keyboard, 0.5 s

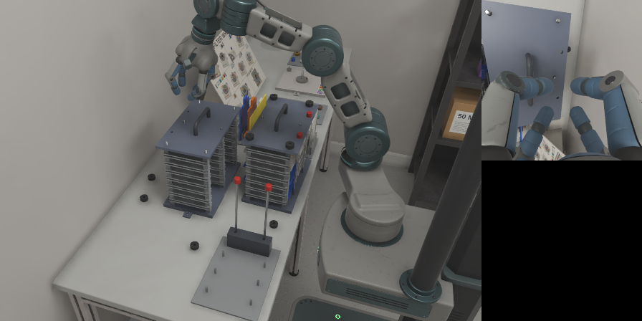R -143 594 1081, -31 95 11, -48 -25 84, 39, tips 0 -28 157, 29 0 157, 0 29 157, -29 0 157. Base. Camera 951, 0 62 79, 100 -1 0

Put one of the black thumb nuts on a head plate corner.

> a47 r10 s14 i3 q5 l3 x1
